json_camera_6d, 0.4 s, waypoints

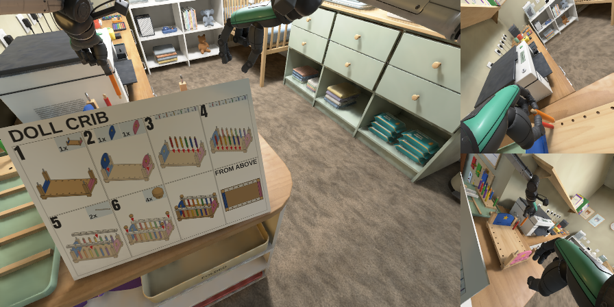R 14 -210 486, -21 57 79, -82 -54 17, 34, tips 15 22 124, 24 71 125, 6 71 125, -10 40 66, -21 39 60. L -356 -234 626, 3 69 72, 51 61 -61, 3, tips 18 -34 106, 19 -58 108, 6 -45 63, -10 -43 56, -22 -42 51. Base. Head 11 34. Camera 457, -4 -70 -71
{"right": {"position": [0.014, -0.210, 0.486], "rotation": [-0.527, 0.613, -0.588, -0.822, -0.543, 0.171], "gripper": 0.034, "thumb": [0.015, 0.022, 0.124], "index": [0.024, 0.071, 0.125], "middle": [0.006, 0.071, 0.125], "ring": [-0.010, 0.040, 0.066], "little": [-0.021, 0.039, 0.060]}, "left": {"position": [-0.356, -0.234, 0.626], "rotation": [0.861, -0.386, 0.331, 0.508, 0.610, -0.609], "gripper": 0.003, "thumb": [0.018, -0.034, 0.106], "index": [0.019, -0.058, 0.108], "middle": [0.006, -0.045, 0.063], "ring": [-0.010, -0.043, 0.056], "little": [-0.022, -0.042, 0.051]}, "base": [0.000, 0.000, 0.000], "head": [0.199, 0.599]}

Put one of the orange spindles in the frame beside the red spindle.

{"right": {"position": [0.013, -0.210, 0.485], "rotation": [-0.527, 0.613, -0.588, -0.822, -0.543, 0.170], "gripper": 0.034, "thumb": [0.015, 0.022, 0.124], "index": [0.024, 0.071, 0.125], "middle": [0.006, 0.071, 0.125], "ring": [-0.010, 0.040, 0.066], "little": [-0.021, 0.039, 0.060]}, "left": {"position": [-0.355, -0.196, 0.666], "rotation": [0.861, -0.388, 0.328, 0.507, 0.615, -0.604], "gripper": 0.000, "thumb": [0.018, -0.038, 0.104], "index": [0.020, -0.052, 0.105], "middle": [0.006, -0.045, 0.063], "ring": [-0.010, -0.043, 0.056], "little": [-0.021, -0.041, 0.051]}, "base": [0.000, 0.000, 0.000], "head": [0.199, 0.599]}
